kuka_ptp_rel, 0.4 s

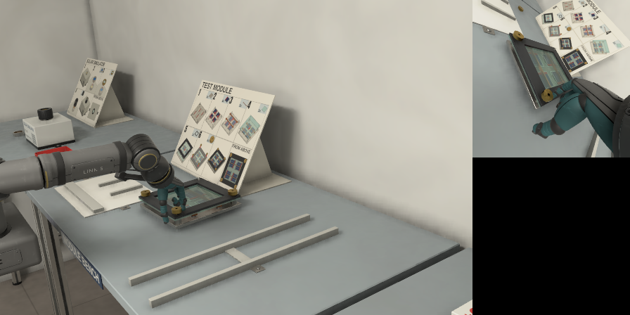R joints 94 80 89 92 -57 58 -40, 468 -243 51, 0 1 -100, 87 50 0, 41, tips 13 5 104, 13 79 104, 6 37 62. Torso joints 525. Base. Camera -25 -1369 565, 49 82 -30, 84 -54 -8

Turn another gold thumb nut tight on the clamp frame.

PTP_REL {A1 4.62, A2 0.47, A3 1.06, A4 5.40, A5 -1.07, A6 -0.17, A7 1.04}
GRIP(37.1)
SET_index({index_x 0.2, index_y -4.2, index_z 0.7})
